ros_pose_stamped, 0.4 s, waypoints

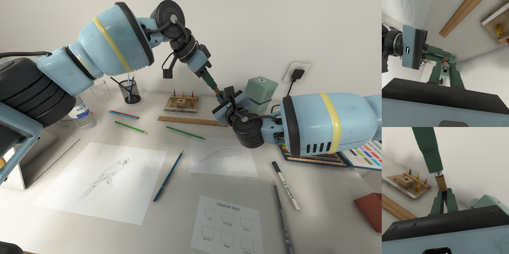R 704 -50 125, 96 29 -7, 27 -73 63, 10. L 685 -8 179, 22 -59 -78, 91 40 -6, 21. Base. Camera 258 10 368, 73 9 -68, 12 -99 0
right_pose: {position: {x: 0.7040, y: -0.0501, z: 0.1246}, orientation: {x: 0.645, y: 0.344, z: 0.669, w: 0.133}}
right_gripper: {position: 0.0096}
left_pose: {position: {x: 0.6850, y: -0.0080, z: 0.1792}, orientation: {x: 0.506, y: 0.795, z: -0.204, w: 0.265}}
left_gripper: {position: 0.0207}
base: {forward: 0.0000, left: 0.0000, turn_left: 0.000}

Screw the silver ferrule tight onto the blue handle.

right_pose: {position: {x: 0.7038, y: -0.0499, z: 0.1246}, orientation: {x: 0.645, y: 0.341, z: 0.671, w: 0.131}}
right_gripper: {position: 0.0000}
left_pose: {position: {x: 0.6848, y: -0.0081, z: 0.1800}, orientation: {x: 0.528, y: 0.781, z: -0.196, w: 0.271}}
left_gripper: {position: 0.0000}
base: {forward: 0.0003, left: -0.0002, turn_left: 0.000}
